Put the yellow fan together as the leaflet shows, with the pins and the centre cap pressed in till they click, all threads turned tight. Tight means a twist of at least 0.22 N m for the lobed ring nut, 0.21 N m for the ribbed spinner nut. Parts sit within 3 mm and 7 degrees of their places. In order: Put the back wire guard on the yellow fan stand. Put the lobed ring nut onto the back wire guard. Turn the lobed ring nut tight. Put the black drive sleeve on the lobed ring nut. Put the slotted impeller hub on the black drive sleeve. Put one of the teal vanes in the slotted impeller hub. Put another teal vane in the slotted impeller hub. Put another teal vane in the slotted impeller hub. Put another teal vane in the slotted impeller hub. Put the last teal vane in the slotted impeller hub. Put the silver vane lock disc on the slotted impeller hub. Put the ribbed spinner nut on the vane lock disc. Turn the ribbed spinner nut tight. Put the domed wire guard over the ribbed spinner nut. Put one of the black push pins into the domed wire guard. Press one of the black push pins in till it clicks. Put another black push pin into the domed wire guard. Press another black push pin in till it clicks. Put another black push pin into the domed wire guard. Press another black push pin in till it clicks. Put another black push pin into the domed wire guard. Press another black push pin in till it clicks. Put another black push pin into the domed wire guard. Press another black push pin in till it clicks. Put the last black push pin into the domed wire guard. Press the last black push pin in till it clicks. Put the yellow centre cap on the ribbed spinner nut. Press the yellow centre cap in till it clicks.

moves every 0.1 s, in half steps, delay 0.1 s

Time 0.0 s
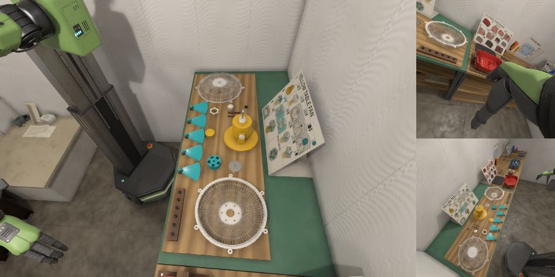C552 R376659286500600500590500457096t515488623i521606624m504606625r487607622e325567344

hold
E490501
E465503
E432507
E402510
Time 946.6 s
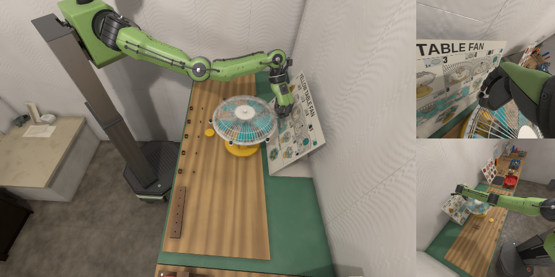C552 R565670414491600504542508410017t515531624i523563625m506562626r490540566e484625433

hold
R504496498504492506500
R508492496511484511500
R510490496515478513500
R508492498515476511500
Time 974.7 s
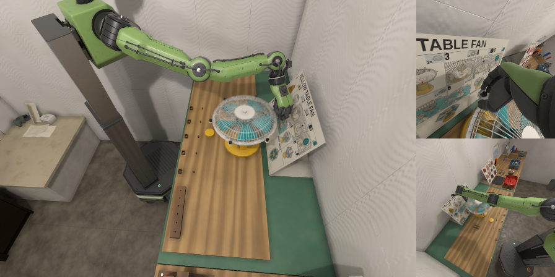C552 R565672414490599504543508410025t515526624i524565625m507567625r490540566e484626434

R500492500t500502500
R500486500
R498480504
R496482508500502500500
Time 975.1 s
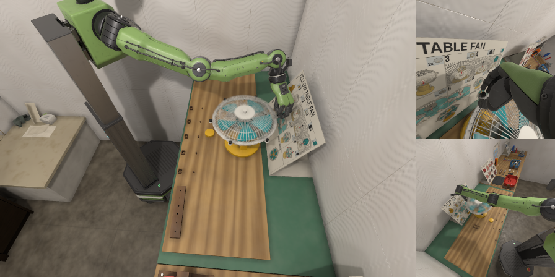C552 R565670414490599504543508410022t515528625i524565625m506565625r490540566e484625434

R493486514500504500500
R489492519500506500500
R491496514
R495498510
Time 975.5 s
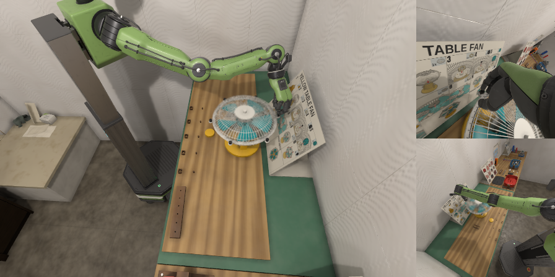C552 R564667418491599504541508409022t515528625i524565625m506565625r490540566e484626434

R496498506500500500500
hold
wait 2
Rt500499500i500502501m500499500
Rt500491502i499512503m500492496
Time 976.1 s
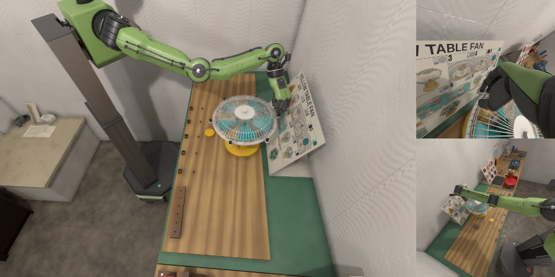C552 R563667418490599504540508409022t515528625i524565625m506565625r490540566e484627434

Rt499476502i497526502m499482478
Rt500466500i496534499m500480461
Rt500468497i493528496m500487460
Ri494516496m501497476
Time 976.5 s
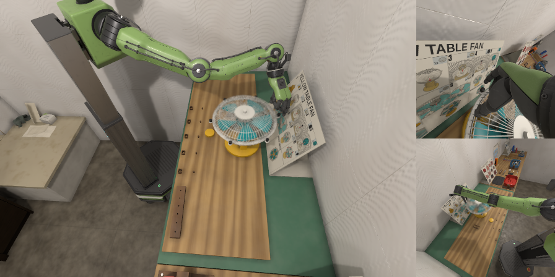C552 R563667418490599504540508409054t515501626i521596627m505545595r490540566e484627434

Rm501499490
Rm500499494
Rm500500495
R498496504
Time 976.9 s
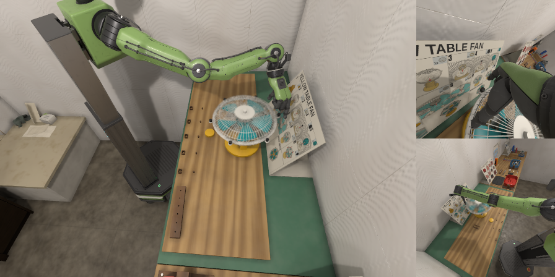C552 R563667418490599504540508409071t515488623i516606624m506543577r490540566e484627434

R495492510500502500500
R489492519
R487496525
R489500527
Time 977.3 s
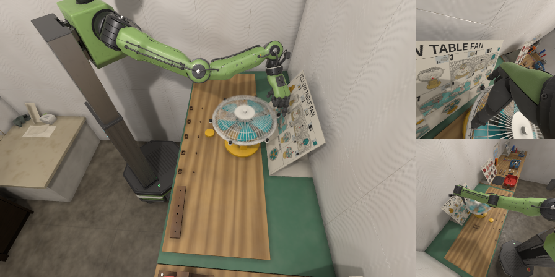C552 R562666421490599504539508408072t515488623i516606624m506544574r490540566e483628434

R491502524500500500500
R491504518
R493504512
R496504506
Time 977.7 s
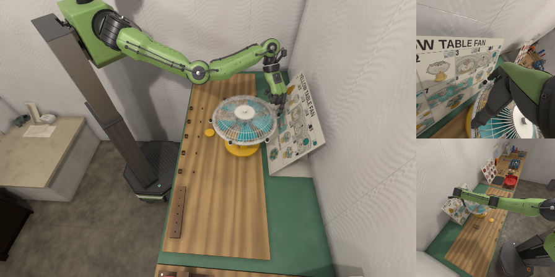C552 R560666426490599504539507408072t515488623i516606624m506544574r490540566e482630435

hold
R500500502
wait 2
R498504504500502500500
R496508506
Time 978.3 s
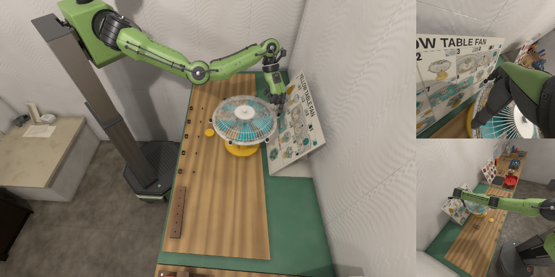C552 R560667426490599504539507408072t515488623i516606624m506544574r490540566e482631435

R496508506
R498506502
R500506500
R500508500500502500500
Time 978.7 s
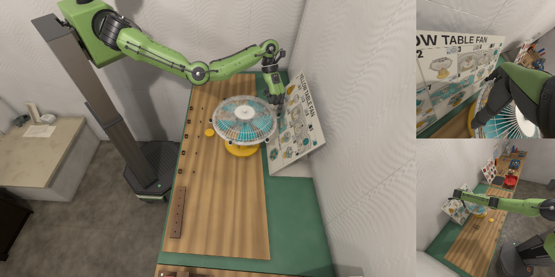C552 R559668427490599504538507408072t515488623i516606624m506544574r490540566e482632435

R498506500
hold
hold
hold
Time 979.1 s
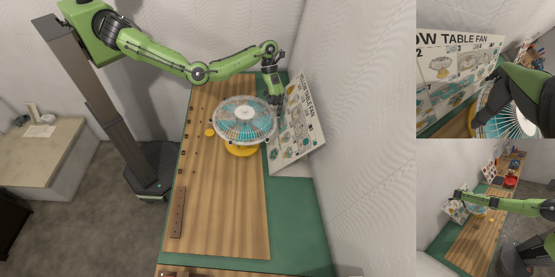C552 R559669427491599504538507408072t515488623i515606623m506544574r490540566e482632435

R502500500
R502496498i499499500
R504494496
R506494494502498500500i499499500
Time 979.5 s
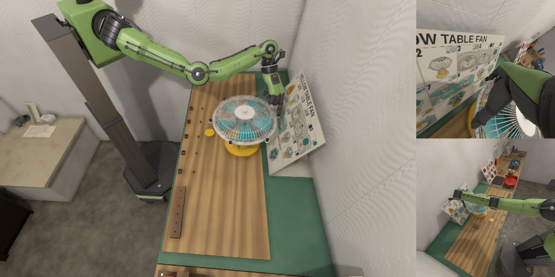C552 R559668427490599504538507408072t515488623i515606624m506544574r490540566e482632435

Ri501500500
Ri501500500
R498500502500500500500
hold
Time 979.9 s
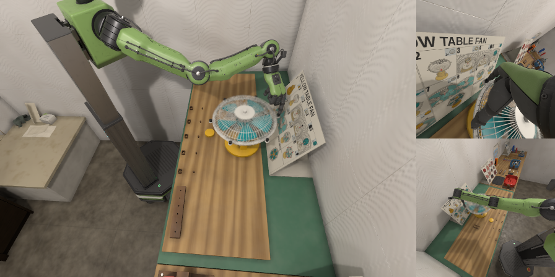C552 R560668426490599504538508408072t515488623i515605624m506544574r490540566e482631435

hold
R500500500
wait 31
R500502500
R500504500
R500508500
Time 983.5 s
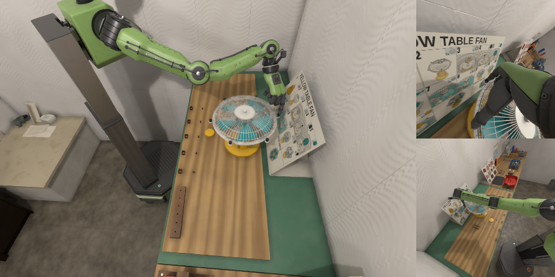C552 R560668426490599504538508408072t515488623i515605624m506544574r490540566e482631435

R500510500
hold
hold
hold
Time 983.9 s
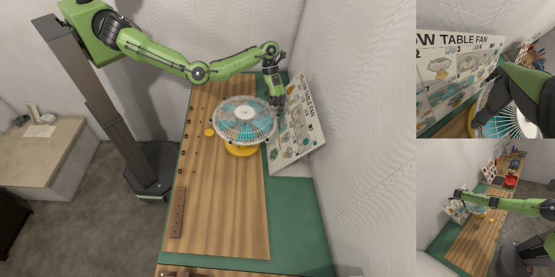C552 R560669426491599504538507408072t515488623i515607623m506544574r490540566e482631435

hold
hold
Ri500498501
Ri500497501
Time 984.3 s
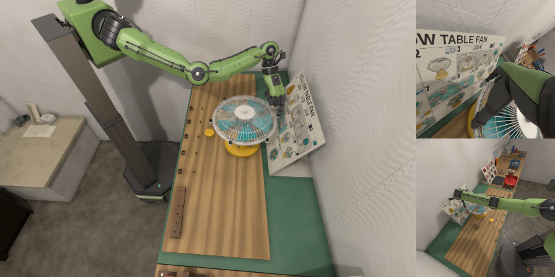C552 R560669426491600504539507408073t515488623i515607623m506544574r490540566e482632435

Ri500496501
Ri500495501
Ri500494501
Ri500493502
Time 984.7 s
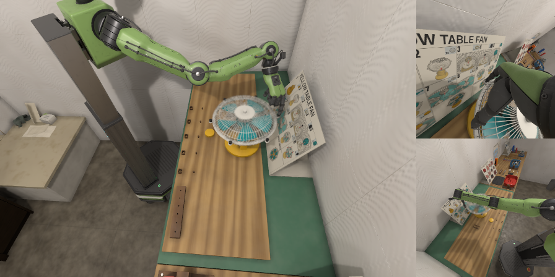C552 R560669426491600503539507408072t515488623i515606623m506544574r490540566e482632435

Ri500492503
Ri500491503
Ri501490503
Ri501491502
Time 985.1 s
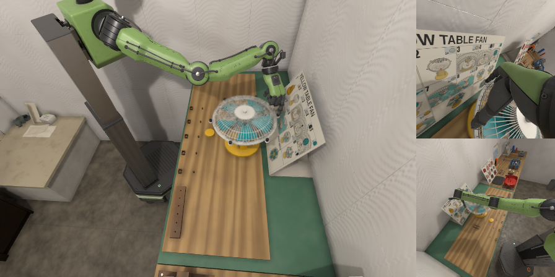C552 R560669426491600503539507408071t515488623i515603624m506544574r490540566e482632435

hold
hold
Ri501495501
Ri502495501
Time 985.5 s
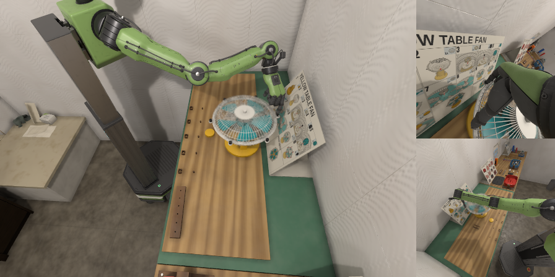C552 R560669426491600503539506408068t515488623i515597626m506544574r490540566e482632435

hold
hold
hold
hold
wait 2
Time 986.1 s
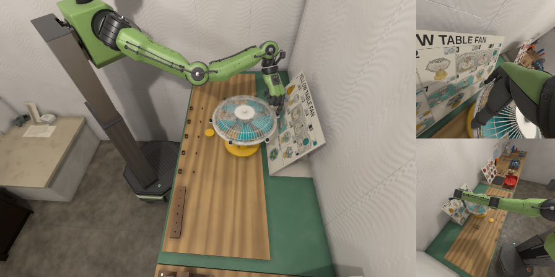C552 R559669426491600503538506408068t515488623i516597626m506544574r490540566e482632435

hold
Ri501495501
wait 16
Ri500495501
hold
hold
hold
hold
Ri501495501
hold
hold
hold
hold
hold
hold
hold
hold
hold
hold
hold
Ri501495501
hold
hold
hold
hold
hold
hold
hold
hold
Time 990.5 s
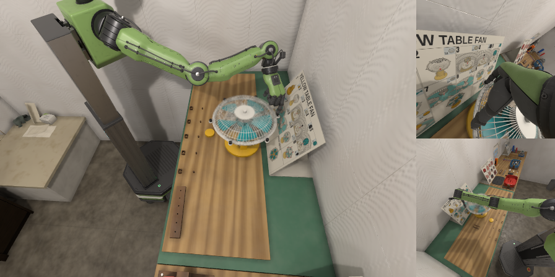C552 R560669426491600503539506408067t515488623i515596626m506544574r490540566e482632435

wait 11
R504508502
R506508498
R508506496
R508504496502498502500
R506500498i501498501
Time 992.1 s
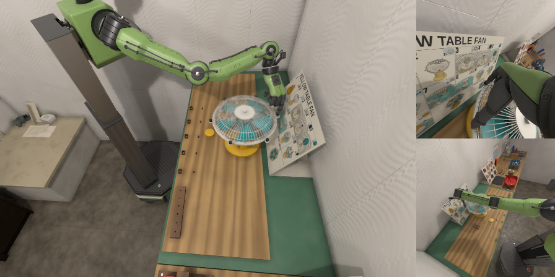C552 R560668425491600503539506408066t515488623i515594626m506544574r490540566e482631435

R504494500
R500486504i501501500
R498480506i501502499
R498484504i499510497
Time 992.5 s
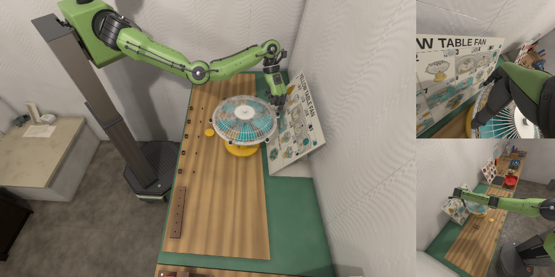C552 R560667425490599504539507408065t515488623i517592627m506544574r490540566e482630435

Ri499512497
Ri498511497
R500500500i499505499
hold
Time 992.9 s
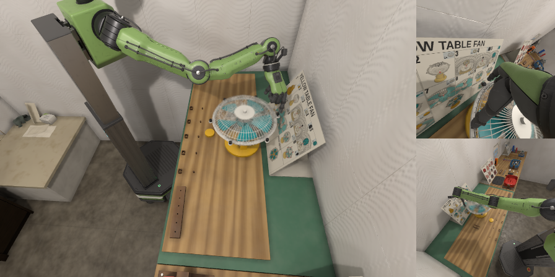C552 R560665425490599504539507408072t515488623i515604624m506544574r490540566e483630435

Rt521511500
Rt523511500
Rt521509499
Rt515503498
